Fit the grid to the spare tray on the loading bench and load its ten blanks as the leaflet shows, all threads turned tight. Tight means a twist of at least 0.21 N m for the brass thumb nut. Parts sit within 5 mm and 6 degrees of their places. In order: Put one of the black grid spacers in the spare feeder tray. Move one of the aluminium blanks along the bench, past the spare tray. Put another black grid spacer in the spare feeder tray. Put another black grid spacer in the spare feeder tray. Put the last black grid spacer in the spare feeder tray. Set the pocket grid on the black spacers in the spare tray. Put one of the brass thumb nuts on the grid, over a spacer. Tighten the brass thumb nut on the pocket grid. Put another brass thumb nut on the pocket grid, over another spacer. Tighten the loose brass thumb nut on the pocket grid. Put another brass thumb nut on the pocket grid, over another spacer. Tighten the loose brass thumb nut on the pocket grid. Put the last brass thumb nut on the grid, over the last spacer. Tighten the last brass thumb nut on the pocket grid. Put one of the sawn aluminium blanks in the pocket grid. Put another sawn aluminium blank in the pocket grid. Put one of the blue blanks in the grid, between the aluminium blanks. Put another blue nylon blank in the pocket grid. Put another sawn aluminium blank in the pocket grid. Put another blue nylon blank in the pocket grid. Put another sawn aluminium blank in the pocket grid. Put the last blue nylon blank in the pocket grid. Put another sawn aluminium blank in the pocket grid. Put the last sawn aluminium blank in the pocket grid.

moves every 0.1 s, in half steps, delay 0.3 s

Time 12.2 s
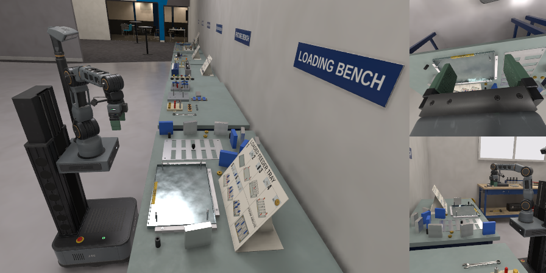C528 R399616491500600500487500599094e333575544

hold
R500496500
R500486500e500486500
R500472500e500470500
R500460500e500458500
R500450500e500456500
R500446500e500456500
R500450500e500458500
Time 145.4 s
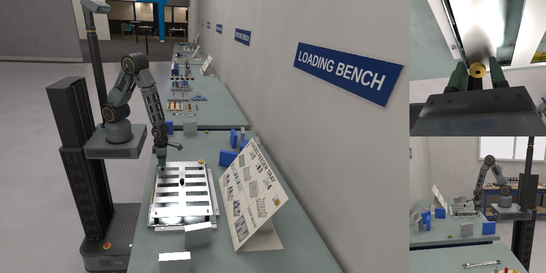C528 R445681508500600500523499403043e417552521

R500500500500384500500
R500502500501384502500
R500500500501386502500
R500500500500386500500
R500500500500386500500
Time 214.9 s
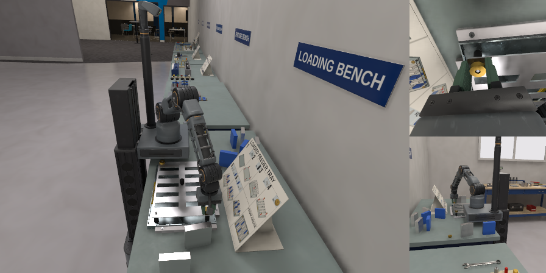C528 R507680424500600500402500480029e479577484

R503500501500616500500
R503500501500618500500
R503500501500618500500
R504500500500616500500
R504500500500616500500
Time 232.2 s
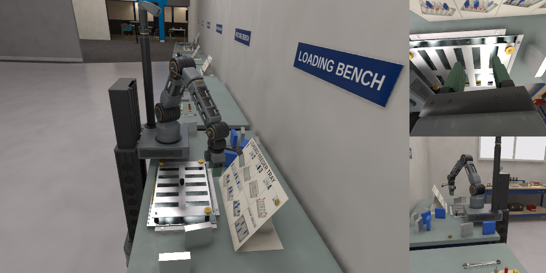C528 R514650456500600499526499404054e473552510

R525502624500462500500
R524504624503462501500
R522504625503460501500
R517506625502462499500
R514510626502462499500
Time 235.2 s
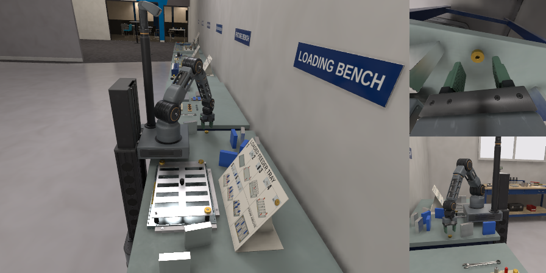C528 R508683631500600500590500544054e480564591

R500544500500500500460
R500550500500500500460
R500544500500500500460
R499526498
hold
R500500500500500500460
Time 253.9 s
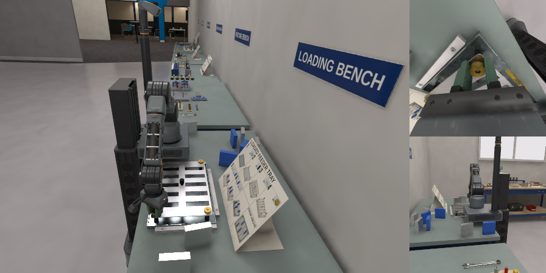C528 R453680419500600500415500553027e451572480

R500500500500614500500
R500500500500616500500
R502500499500614500500
R502500499500614500500
R502500499500614500500
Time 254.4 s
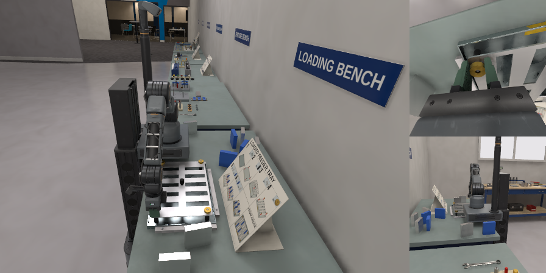C528 R452680419500600500505500600027e451572481

R502500499500616500500
R499500498500616500500
R499500498502614499500
R499500498500616500500
R499500498500616500500
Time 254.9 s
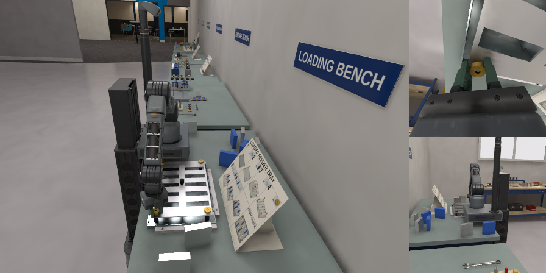C528 R453680419500600499589500545027e451572481

R499500498500616500500
R499500498500614500500
R499500498500616500500
R497500499500614500500
R497500499500616500500
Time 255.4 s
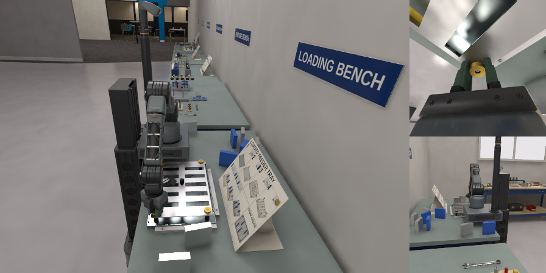C528 R453680419500600500583500445027e451572481

R497500499500616500500
R497500499500616500500
R497500499500616500500
R497500499500614500500
R498500501500606500516
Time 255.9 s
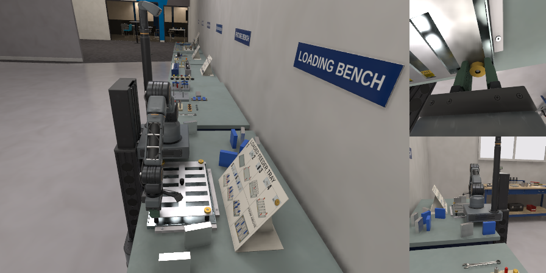C528 R453680419500600500482500402027e451572480

R498500501500568500500
R498500501500526500500
hold
hold
hold
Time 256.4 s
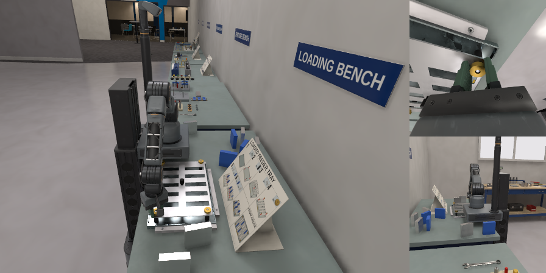C528 R453680419500600500416500446027e451572480

hold
hold
R503500501500452500500
R503500501500406500500
R502500499500386500500
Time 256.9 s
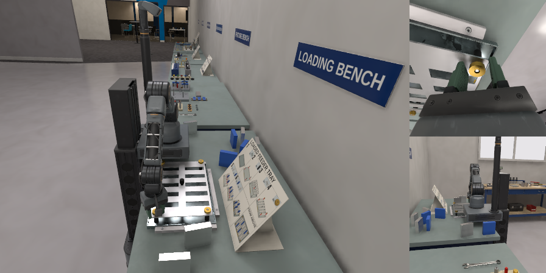C528 R452680419500600500415500447043e451572480

R500500500500386500500
R500500500500386500500
R500500500500384500500
R500498500500384500500
R500500500500384500500
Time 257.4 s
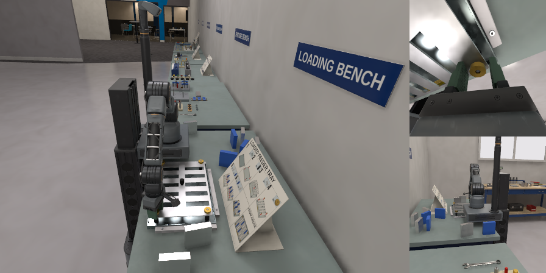C528 R453681419500600500484500401043e451572480

R500500500500386500500
R500500500500386500500
R500500500500386500500
R500500500500386500500
R500500500500386500500
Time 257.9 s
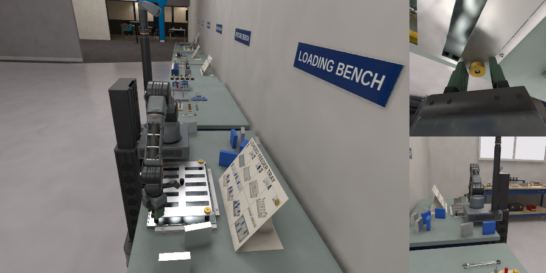C528 R453680419500600500579500438043e451572480

R500500500500386500500
R500500500500384500500
R500500500500386500500
R500500500500384500500
R500500500500386500500
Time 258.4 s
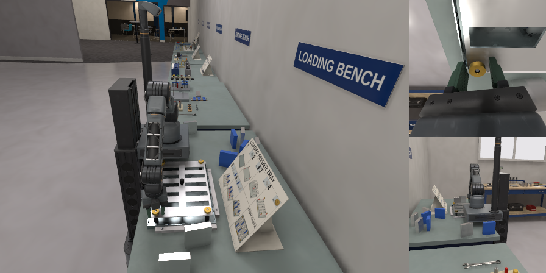C528 R453680419500600500588500547043e451572480

R500500500500384500500
R500500500500386500500
R500500500500386500500
R500498500498384501500
R500498500498386501500
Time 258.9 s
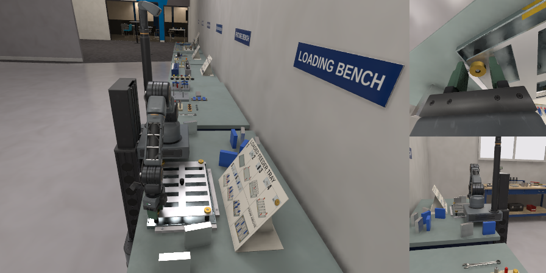C528 R453680419500600500512500599043e451572480

R500500500500384500500
R500500500500384500500
R500500500500394500460
R500500500500434500460
R500500500500474500460
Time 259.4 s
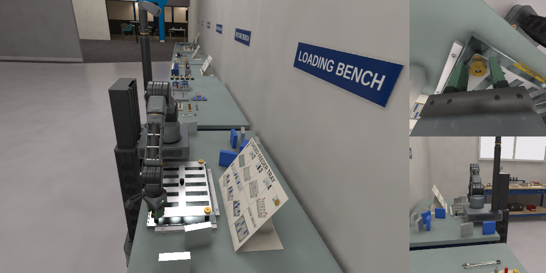C528 R453680419500600500419500559043e451572480

hold
R500500500500500500466
hold
hold
hold
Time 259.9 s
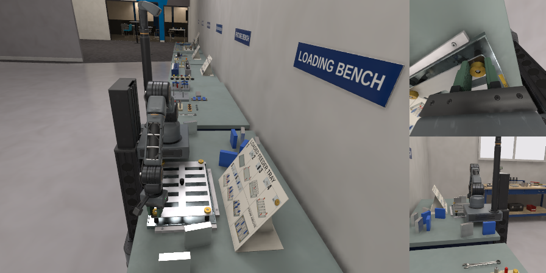C528 R453680419500600499403500522027e451572480

R501500502500548500500
R501500502500594500500
R501500502500614500500
R503500501500614500500
R503500501500616500500
R503500501500616500500
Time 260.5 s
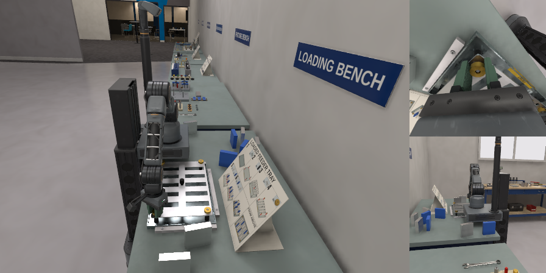C528 R452680419500600500421500561027e451572480

R502500499500616500500
R502500499500616500500
R502500499500616500500
R502500499500614500500
R502500499500616500500
